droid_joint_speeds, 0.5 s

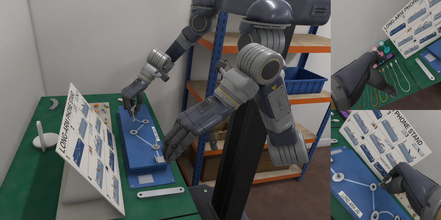R joints 41 39 -93 115 14 -82 46, 412 -34 144, 0 0 -100, 94 33 0, 0, tips 16 39 124, 16 56 126, 6 44 68, -10 41 61, -22 40 55. L joints 95 40 -47 124 58 -106 -8, 337 398 279, 0 0 -100, -100 0 0, 96, tips 15 12 123, 21 -106 124, 4 -106 125, -13 -107 122, -28 -104 102. Torso joints 659. Base. Camera 528 809 613, -25 -85 -47, -97 25 6

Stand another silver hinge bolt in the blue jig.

[-0.05, -0.26, -0.16, -0.04, -0.64, -0.19, 0.52, 1.00, 0.000, 0.000, 0.000, 0.000, 0.000, 0.000, 0.000, 0.000, 0.000, 0.000, 0.000, 0.000, 0.000, 0.000, 0.000, 0.00, 0.00, 0.00, 0.00, 0.00, 0.00, 0.00, 0.00, 0.000, 0.000, 0.000, 0.000, 0.000, 0.000, 0.000, 0.000, 0.000, 0.000, 0.000, 0.000, 0.000, 0.000, 0.000, 0.000, 0.000, 0.000, 0.000]
